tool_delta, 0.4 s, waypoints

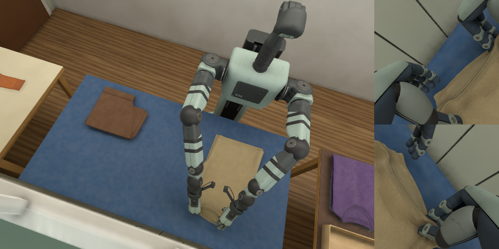R 136 1154 79, 13 99 -2, -7 -1 -100, 4, tips 15 22 104, 18 40 105, 4 38 106, -11 39 102. L 244 1131 40, -11 99 6, 53 1 85, 60, tips 13 -3 104, 17 -75 106, 3 -75 105, -10 -76 102. Base. Camera 1175, 7 91 42, 100 -7 0

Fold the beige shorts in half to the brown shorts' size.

R500500501500500500496t503541478i496476485m501488492r500500500 L504500511500500500501t500500500i500500500m500501500r500500500
